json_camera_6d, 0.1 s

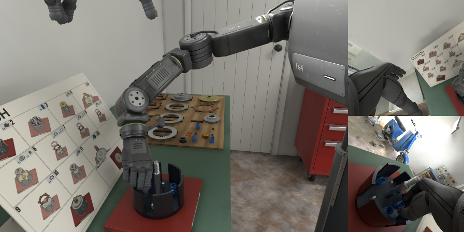R -74 167 533, -9 96 26, 35 27 -90, 9, tips 13 24 104, 13 55 105, 5 37 58, -8 33 52, -18 33 48. L -77 -121 273, 3 92 38, 100 -5 4, 81, tips 13 10 103, 18 -89 104, 3 -90 105, -11 -90 102, -24 -88 86. Base. Camera 410, -3 -92 -38
{"right": {"position": [-0.074, 0.167, 0.533], "rotation": [0.934, -0.009, 0.358, 0.347, 0.272, -0.897], "gripper": 0.009, "thumb": [0.013, 0.024, 0.104], "index": [0.013, 0.055, 0.105], "middle": [0.005, 0.037, 0.058], "ring": [-0.008, 0.033, 0.052], "little": [-0.018, 0.033, 0.048]}, "left": {"position": [-0.077, -0.121, 0.273], "rotation": [-0.052, -0.383, 0.922, 0.998, -0.051, 0.036], "gripper": 0.081, "thumb": [0.013, 0.010, 0.103], "index": [0.018, -0.089, 0.104], "middle": [0.003, -0.090, 0.105], "ring": [-0.011, -0.090, 0.102], "little": [-0.024, -0.088, 0.086]}, "base": [0.000, 0.000, 0.000]}

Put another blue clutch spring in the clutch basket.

{"right": {"position": [-0.074, 0.167, 0.533], "rotation": [0.934, -0.009, 0.358, 0.347, 0.272, -0.898], "gripper": 0.010, "thumb": [0.012, 0.023, 0.104], "index": [0.013, 0.056, 0.105], "middle": [0.005, 0.037, 0.061], "ring": [-0.008, 0.033, 0.055], "little": [-0.017, 0.033, 0.049]}, "left": {"position": [-0.077, -0.121, 0.273], "rotation": [-0.052, -0.382, 0.923, 0.998, -0.050, 0.036], "gripper": 0.081, "thumb": [0.013, 0.010, 0.103], "index": [0.018, -0.089, 0.104], "middle": [0.003, -0.090, 0.105], "ring": [-0.011, -0.090, 0.102], "little": [-0.024, -0.088, 0.086]}, "base": [0.000, 0.000, 0.000]}
